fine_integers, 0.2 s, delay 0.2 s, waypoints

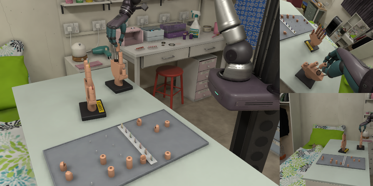R 575 -157 235, 4 4 -100, 74 67 6, 7, tips 14 35 124, 21 62 126, 4 52 125, -12 51 122, -27 53 109. Base. Camera 503 921 528, -3 -89 -46, -100 3 0
57477,-15706,23457,12541,28522,834,664,1435,3504,12396,2135,6151,12562,363,5184,12541,-1217,5110,12179,-2749,5304,10930,0,0,0

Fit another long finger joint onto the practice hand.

57424,-15676,18540,12470,28592,743,0,1736,4404,12096,2035,5051,12162,369,5158,12537,-1218,5186,12179,-2794,5434,10927,-57,-60,0
